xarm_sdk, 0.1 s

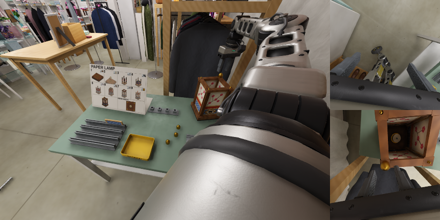R 235 -759 288, 0 0 -100, 57 82 0, 42. L 240 400 331, 0 0 -100, 79 -62 0, 110. Base. Head -50 45. Camera 93 -62 573, 46 -54 -71, -77 -64 0
right.set_servo_cartesian([234.8, -759.1, 287.9, 180.0, 0.1, 145.5])
right.set_gripper_position(321)
left.set_servo_cartesian([239.8, 400.1, 331.2, 180.0, 0.1, 51.8])
left.set_gripper_position(850)
base.move(0.0, 0.0, 0.0)
head.move(-49.9, 44.9)

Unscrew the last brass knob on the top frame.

right.set_servo_cartesian([235.6, -758.4, 278.9, 180.0, 0.1, 145.6])
left.set_servo_cartesian([239.7, 400.1, 331.3, 180.0, 0.1, 51.8])
head.move(-49.8, 44.9)
